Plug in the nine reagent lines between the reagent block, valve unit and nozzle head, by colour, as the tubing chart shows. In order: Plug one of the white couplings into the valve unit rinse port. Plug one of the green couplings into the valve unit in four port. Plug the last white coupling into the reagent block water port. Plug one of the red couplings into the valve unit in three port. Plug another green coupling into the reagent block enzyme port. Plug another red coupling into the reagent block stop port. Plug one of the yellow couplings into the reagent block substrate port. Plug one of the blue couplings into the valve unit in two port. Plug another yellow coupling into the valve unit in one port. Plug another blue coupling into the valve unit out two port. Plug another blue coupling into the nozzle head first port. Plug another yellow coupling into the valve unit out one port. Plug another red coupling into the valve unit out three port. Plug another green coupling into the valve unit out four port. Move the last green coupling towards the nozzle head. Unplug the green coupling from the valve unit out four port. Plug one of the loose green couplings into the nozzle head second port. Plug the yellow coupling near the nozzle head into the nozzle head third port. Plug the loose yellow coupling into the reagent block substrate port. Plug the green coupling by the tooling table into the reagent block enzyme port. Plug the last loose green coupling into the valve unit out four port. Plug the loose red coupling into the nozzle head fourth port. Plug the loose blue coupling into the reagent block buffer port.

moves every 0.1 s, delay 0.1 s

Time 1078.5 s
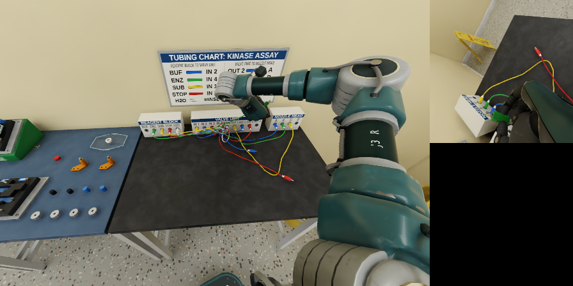C546 R553590390552535578549562439000t515536605i518557608m507545563r490543556l478542551e576538323 E476546

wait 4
Rt506519490
hold
hold
hold
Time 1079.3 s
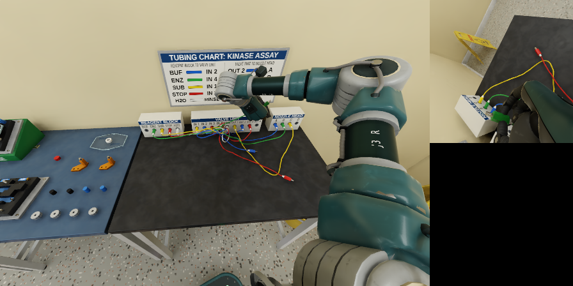C546 R553590390552535578549562439000t515536605i518557608m507545563r490543556l478542551e576538323 E476546

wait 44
Rt507519490
hold
hold
hold
